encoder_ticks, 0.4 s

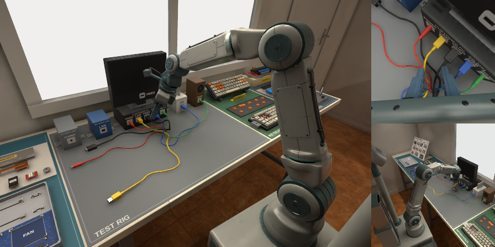R joints -10 20 7 96 17 45 -48, 594 204 87, 25 33 -91, 81 -58 2, 28. Torso joints 340. Camera -73 477 505, 71 -45 -54, -51 -86 4
1937,2277,2129,3144,2238,2560,1498,28,340

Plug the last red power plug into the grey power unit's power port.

1845,2336,2187,3065,2201,2590,1498,28,340
